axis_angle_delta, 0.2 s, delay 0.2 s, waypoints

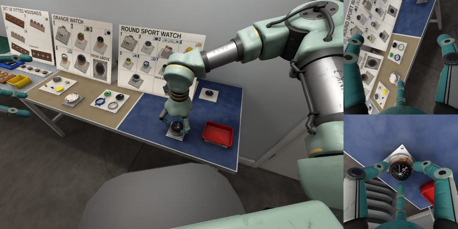R 425 -87 51, 0 0 -100, -16 -99 0, 54, tips 0 -35 147, 30 18 147, -31 18 146. L 459 336 255, 35 -72 -59, -94 -28 -21, 142, tips 0 82 147, 71 -41 147, -71 -41 147. Base. Camera 103 -12 498, 64 -10 -76, -16 -99 0

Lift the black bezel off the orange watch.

right position: -0.2 0.1 0.0; rotation: 0.00 0.00 -1.00 63.4; gripper: 5.5; index: 0.0 0.0 0.0; middle: -0.1 0.1 0.0
left position: 0.0 0.0 0.0; rotation: 0.52 -0.85 0.02 0.1
base: 0.0 0.0 0.1
